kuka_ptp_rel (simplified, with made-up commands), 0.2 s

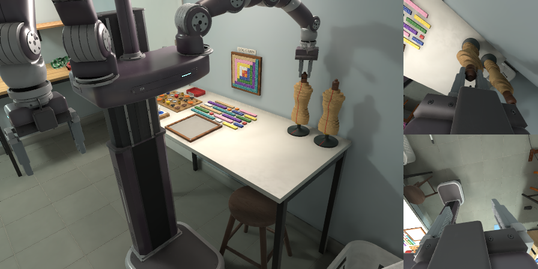R joints 41 16 13 118 0 32 -41, 307 -400 1203, 0 0 -100, 0 -100 0, 94. L joints 75 69 8 50 0 52 41, 202 720 1063, 1 0 -100, 89 45 1, 27. Torso joints 941. Base. Camera 888 -491 1514, -67 56 -49, 66 75 -6

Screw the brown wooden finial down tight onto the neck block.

R: PTP_REL {A1 -0.04, A2 -0.05, A3 0.01, A4 0.05, A5 -0.02, A6 -0.01, A7 0.05}
L: PTP_REL {A1 0.04, A2 0.52, A3 -0.24, A4 -0.77, A5 0.11, A6 0.86, A7 -25.41}
L: GRIP(16.6)
